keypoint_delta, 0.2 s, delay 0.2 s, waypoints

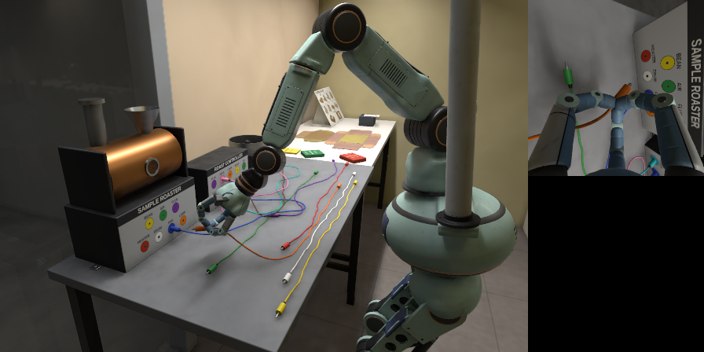R -159 440 821, -67 74 -2, -40 -34 85, 1, tips 0 -9 132, 6 3 130, -7 6 133. Base. Camera 534, 0 34 94, 100 1 0

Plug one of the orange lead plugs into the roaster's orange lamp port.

R479519559510505551522509546t500507496i495497497m509493493 B500500500
